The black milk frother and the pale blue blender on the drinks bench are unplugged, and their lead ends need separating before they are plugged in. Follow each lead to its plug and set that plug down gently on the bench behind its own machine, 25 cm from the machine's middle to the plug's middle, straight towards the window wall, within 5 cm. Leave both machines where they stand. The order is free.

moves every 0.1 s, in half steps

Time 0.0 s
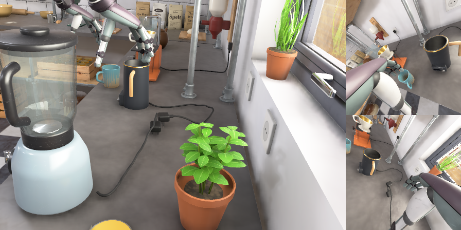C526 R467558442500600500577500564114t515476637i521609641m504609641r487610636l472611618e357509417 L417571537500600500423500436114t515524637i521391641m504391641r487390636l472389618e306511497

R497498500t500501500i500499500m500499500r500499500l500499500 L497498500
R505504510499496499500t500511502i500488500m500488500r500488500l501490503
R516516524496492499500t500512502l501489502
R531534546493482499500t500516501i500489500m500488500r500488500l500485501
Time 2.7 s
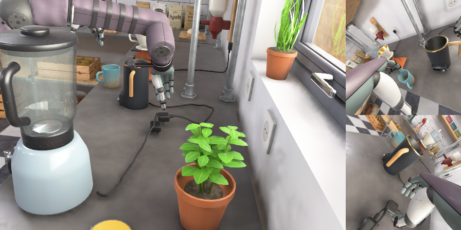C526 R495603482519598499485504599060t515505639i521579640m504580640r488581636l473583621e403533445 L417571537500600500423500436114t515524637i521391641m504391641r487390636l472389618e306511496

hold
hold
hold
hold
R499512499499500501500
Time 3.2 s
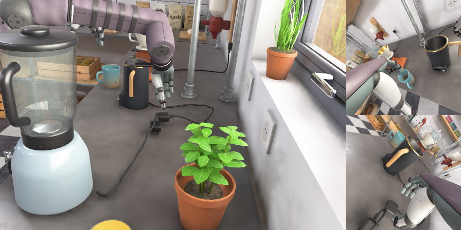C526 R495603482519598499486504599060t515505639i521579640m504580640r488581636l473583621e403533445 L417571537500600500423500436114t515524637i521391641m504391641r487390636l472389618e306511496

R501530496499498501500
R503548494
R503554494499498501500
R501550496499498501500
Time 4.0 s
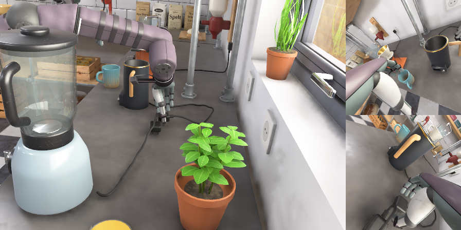C526 R496615481518598498484505599060t515505639i521579640m504580640r488581636l473583621e406538446 L417571537500600500423500436114t515524637i521391641m504391641r487390636l472389618e306511496

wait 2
Rt500511500i500488500m500488500r500488500l500488500
hold
Ri500488500m500488500r500488500l500488500
Rt500504500i500495500r500494500l500494500
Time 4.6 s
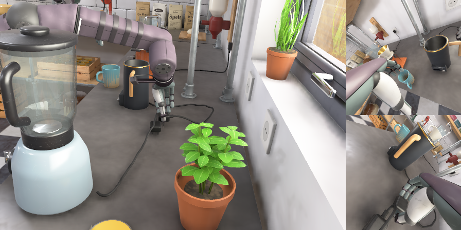C526 R496615481518598498484505599037t515515640i521567640m504568641r488568636l473571621e406538446 L417571537500600500423500436114t515524637i521391641m504391641r487390636l472389618e306511496

Rt500503500i500495500m500495500r500495500l500495500
Rt500492500i500498500m500495500r500495500l500495500
Rt501503499i500495498m500497498r500495500l500495500
Rt501516497i499491497m500497498
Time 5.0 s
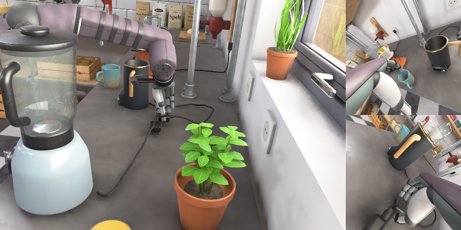C526 R496615481518598498484505599035t515512640i521563640m504562640r487562636l473564621e406538446 L417571537500600500423500436114t515524637i521391641m504391641r487390636l472389618e306511496

Rt502526494i499487495m500495497
Rm500494498r501495498
Rt501525494i499482495m500489497l500495500
hold
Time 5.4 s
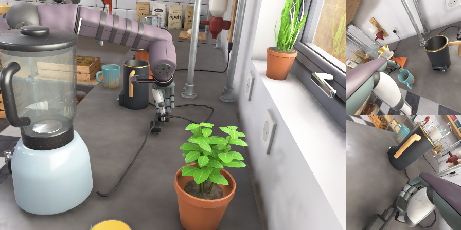C526 R496615481518598498484505599031t516517639i521562640m504562640r488561636l473561621e406538446 L417571537500600500423500436114t515524637i521391641m504391641r487390636l472389618e306511496

hold
Rt500526494
hold
hold
R499480504500500497500
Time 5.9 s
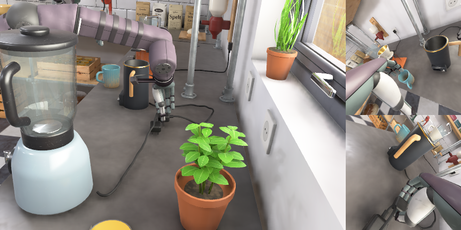C526 R496615481518598498484505599030t516516639i521561641m504561640r488560636l473558621e406538446 L417571537500600500423500436114t515524637i521391641m504391641r487390636l472389618e306511496

R505462510501500493500
R519446526505502483500
R534446543509504473500
R547458558512506461500
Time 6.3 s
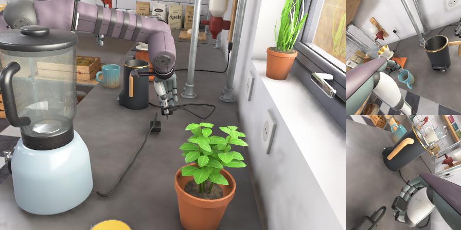C526 R499608485525597500485504599030t516516639i521561641m504561640r488560636l473558621e405536446 L417571537500600500423500436114t515524637i521391641m504391641r487390636l472389618e306511496

R557472565513506457500
R561488569513506454500
R564500572513506454500
R566512573511506453500t499527494r500497499
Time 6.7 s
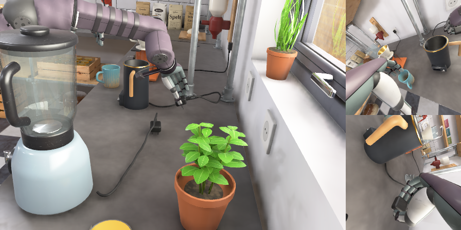C526 R511605497549587506489499599030t516516639i521561641m504561640r488560636l473558621e404535448 L417571537500600500423500436114t515524637i521391641m504391641r487390636l472389618e306511496

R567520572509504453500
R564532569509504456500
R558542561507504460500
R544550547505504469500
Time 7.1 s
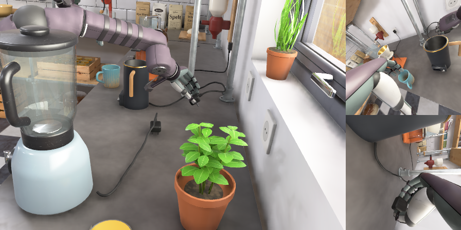C526 R524609509569572508491497600030t515515639i521560641m504561640r487560636l473558621e408541451 L417571537500600500423500436114t515524637i521391641m504391641r487390636l472389618e306511496

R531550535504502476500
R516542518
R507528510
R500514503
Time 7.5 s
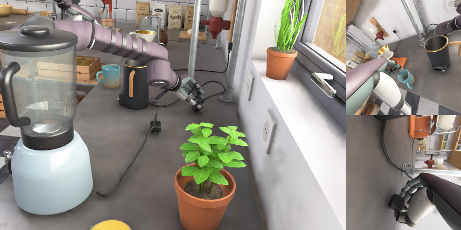C526 R529617513576564509492496600027t512518639i521562641m504557639r488557635l473558621e412547452 L417571537500600500423500436114t515524637i521391641m504391641r487390636l472389618e306511496

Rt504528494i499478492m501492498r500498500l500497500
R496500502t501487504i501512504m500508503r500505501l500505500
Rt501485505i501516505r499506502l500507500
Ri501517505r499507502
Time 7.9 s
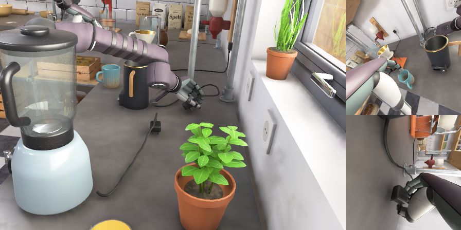C526 R529618513576564509492496600016t515527639i521557640m504558640r488560636l473561621e412548451 L417571537500600500423500436114t515524637i521391641m504391641r487390636l472389618e306511496

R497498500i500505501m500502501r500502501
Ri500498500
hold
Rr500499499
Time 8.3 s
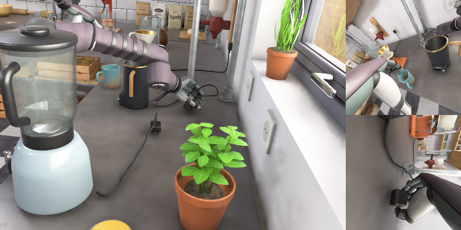C526 R529618513576564509492496600023t515523640i521562641m504561640r488562637l473564621e412548451 L417571537500600500423500436114t515524637i521391641m504391641r487390636l472389618e306511496

Rt500493500i500507500m500508500r500507499l500508500
Rt500481500i500519500m500520500r500517500l500520500
Rt500480500i500520500m500520500l500519500
Rr500513500l500513499
